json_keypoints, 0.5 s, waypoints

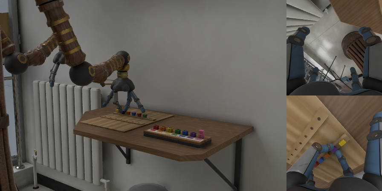R 636 -281 38, 0 0 -100, 99 -17 0, 12, tips 0 -16 179, 140 0 163, 0 16 179, -142 0 161. L 592 84 175, 0 0 -100, 0 -100 0, 195, tips 0 110 179, 110 0 179, 0 -110 179, -110 0 179. Camera -939 -1260 432, 87 47 -17, 48 -88 0
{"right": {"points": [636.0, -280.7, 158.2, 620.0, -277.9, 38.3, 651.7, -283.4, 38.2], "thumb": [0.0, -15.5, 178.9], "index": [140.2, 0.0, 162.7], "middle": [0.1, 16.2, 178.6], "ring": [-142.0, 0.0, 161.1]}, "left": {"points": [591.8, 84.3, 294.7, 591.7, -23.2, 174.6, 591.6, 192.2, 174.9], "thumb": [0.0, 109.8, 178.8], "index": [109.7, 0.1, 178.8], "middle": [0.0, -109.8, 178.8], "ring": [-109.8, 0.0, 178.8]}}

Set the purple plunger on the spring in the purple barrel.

{"right": {"points": [621.6, -308.4, 206.8, 611.7, -306.7, 86.8, 631.4, -310.1, 86.8], "thumb": [0.0, -13.2, 178.7], "index": [141.7, 0.0, 161.3], "middle": [0.0, 13.8, 177.3], "ring": [-138.1, 0.0, 164.0]}, "left": {"points": [591.9, 84.8, 295.6, 592.9, -22.7, 175.5, 590.7, 192.6, 175.7]}}
